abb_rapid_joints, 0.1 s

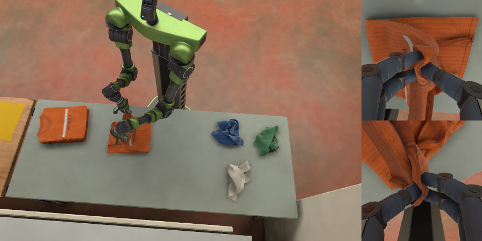R joints -20 0 132 42 -111 132, 375 -38 1002, -2 2 -100, 2 -100 -2, 0, tips 0 -5 141, 12 7 144, -12 7 144. L joints -13 18 109 28 -98 142, 548 60 1003, -1 3 -100, 46 -89 -3, 0, tips 0 6 142, 12 -9 145, -12 -8 145. Torso joints 658. Base. Camera 824 682 2599, -35 -21 -91, -55 84 2
T_ROB_R: MoveAbsJ [-19.6,-0.3,132.0,42.3,-110.6,131.6], vmax, fine, tool0;
T_ROB_R: g_MoveTo 0.0;
T_ROB_R: Set_thumb [0.0,-5.2,141.4];
T_ROB_R: Set_index [11.5,6.8,144.0];
T_ROB_R: Set_middle [-11.5,7.1,143.7];
T_ROB_L: MoveAbsJ [-13.5,17.9,108.8,28.1,-98.1,142.3], vmax, fine, tool0;
T_ROB_L: g_MoveTo 0.0;
T_ROB_L: Set_thumb [0.0,6.3,141.6];
T_ROB_L: Set_index [11.5,-9.0,144.9];
T_ROB_L: Set_middle [-11.5,-7.7,144.9];
Set_torso [658.2];
Set_base [0.0,0.0,0.0];

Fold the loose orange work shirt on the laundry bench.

T_ROB_R: MoveAbsJ [-11.7,-1.5,127.9,50.2,-109.1,127.7], vmax, fine, tool0;
T_ROB_R: Set_thumb [0.0,10.8,132.3];
T_ROB_R: Set_index [11.5,-6.9,137.8];
T_ROB_R: Set_middle [-11.5,-6.0,137.5];
T_ROB_L: MoveAbsJ [-17.8,21.2,101.1,21.1,-97.6,143.8], vmax, fine, tool0;
T_ROB_L: Set_thumb [0.0,-10.7,132.5];
T_ROB_L: Set_index [11.5,6.5,137.6];
T_ROB_L: Set_middle [-11.5,7.5,137.2];
